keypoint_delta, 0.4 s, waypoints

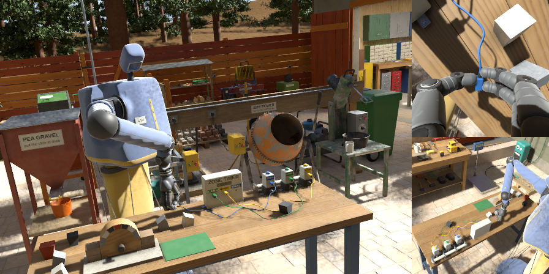R -242 800 1678, 9 99 -7, -35 -3 -94, 7, tips 0 -18 158, 15 9 160, -15 14 160. Base. Camera 852, -2 25 97, 100 9 0

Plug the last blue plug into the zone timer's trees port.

R534484498573475460568479478t500521487i500483490m500482491 B500500500
